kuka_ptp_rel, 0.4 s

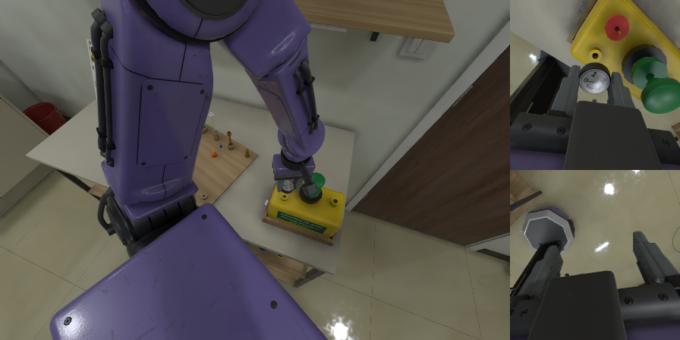R joints 153 6 -54 79 48 -96 -26, 417 -568 465, 0 0 -100, 0 -100 0, 94. L joints 162 -4 6 135 12 -31 64, 366 211 228, 0 0 -100, 80 -60 0, 39. Torso joints 822. Base. Head 48 56. Camera 98 53 746, 37 42 -83, 74 -67 0

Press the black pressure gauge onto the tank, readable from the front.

R: PTP_REL {A1 -0.07, A2 -0.05, A3 0.07, A4 -0.06, A5 0.03, A6 -0.04, A7 0.11}
L: PTP_REL {A1 -6.66, A2 -0.41, A3 -0.58, A4 -1.11, A5 -1.08, A6 6.39, A7 -1.85}
L: GRIP(33.6)
